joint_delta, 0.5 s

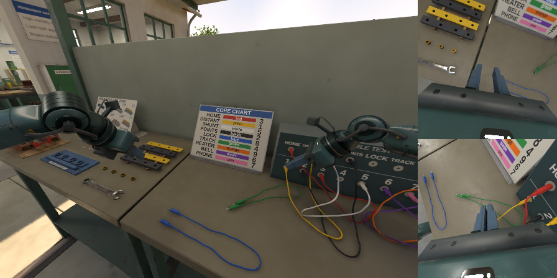R joints 111 57 -108 94 -62 53 -29, 554 -214 174, 34 53 -78, 84 -53 1, 3. L joints 116 72 -96 122 -98 73 42, 478 280 226, 60 -11 -79, -18 -98 0, 26. Torso joints 384. Base. Camera 121 11 464, 90 11 -43, 12 -99 0

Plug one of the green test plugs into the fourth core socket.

R376323581292659690072503 L501500501499501500499500
